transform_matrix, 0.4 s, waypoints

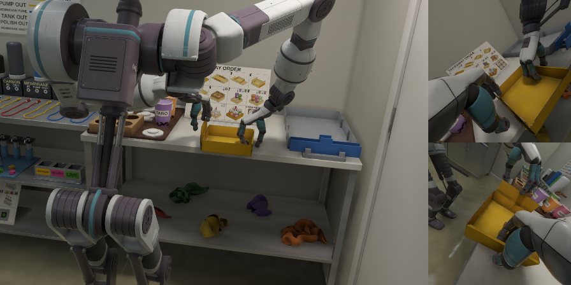R 570 -394 824, -1 -5 -100, 5 100 -5, 29, tips 22 34 154, 30 84 155, 6 81 154. L 529 -172 911, 22 -8 -97, -89 38 -23, 64, tips 21 -16 154, 30 -100 155, 6 -100 154. Base. Camera -1121 -403 1452, 93 9 -35, 13 -99 6
right matrix: -0.999 0.050 -0.013 0.570 0.051 0.997 -0.054 -0.394 0.010 -0.055 -0.998 0.824; gripper: 0.029; thumb: 0.022 0.034 0.154; index: 0.030 0.084 0.155; middle: 0.006 0.081 0.154
left matrix: -0.391 -0.893 0.220 0.529 -0.920 0.383 -0.080 -0.172 -0.013 -0.234 -0.972 0.911; gripper: 0.064; thumb: 0.021 -0.016 0.154; index: 0.030 -0.100 0.155; middle: 0.006 -0.100 0.154
base: 0.000 0.000 0.000

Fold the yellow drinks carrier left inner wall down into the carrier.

right matrix: -0.999 0.051 -0.008 0.570 0.051 0.996 -0.074 -0.396 0.005 -0.074 -0.997 0.814; gripper: 0.031; index: 0.030 0.089 0.156
left matrix: -0.648 -0.745 0.157 0.532 -0.762 0.636 -0.123 -0.165 -0.008 -0.199 -0.980 0.907; gripper: 0.071; thumb: 0.021 -0.012 0.153; index: 0.030 -0.104 0.155; middle: 0.006 -0.107 0.154
